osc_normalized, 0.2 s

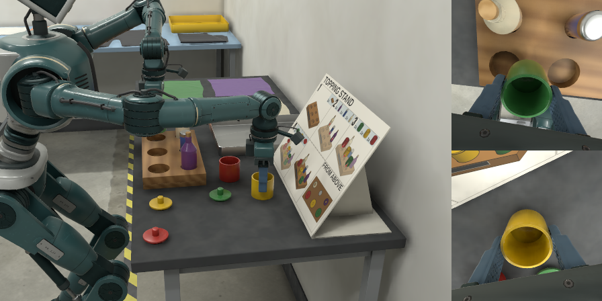R 588 -330 843, 1 1 -100, -21 -98 -2, 57. L 330 -22 920, 0 2 -100, -12 -99 -2, 57. Base. Camera 304 -1444 1448, 15 90 -41, 99 -16 1

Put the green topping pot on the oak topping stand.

[0.000, 0.000, 0.000, 0.000, 0.000, 0.000, 0.15, -0.011, -0.277, 0.004, 0.000, 0.000, 0.000, 0.14, 0.000, 0.000, 0.000]
